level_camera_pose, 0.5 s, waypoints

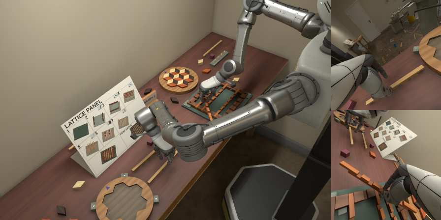R 199 1088 1135, -5 100 -1, -99 -5 -11, 0, tips 17 42 133, 17 63 135, 7 48 68, -11 46 60. L -25 1109 763, 4 100 -3, -78 5 62, 15, tips 15 -29 134, 17 -73 135, 7 -46 80, -11 -43 71. Base. Camera 1966, -1 71 70, 100 2 0
R550772534495600499401495489000t500500500i500500500m500500500r500500500 L494777441504600497422505562015t500500500i500500500m500500500r500500500 B500500500

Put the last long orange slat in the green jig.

R569772546496600503411495545000t505540477i509457472m500499500
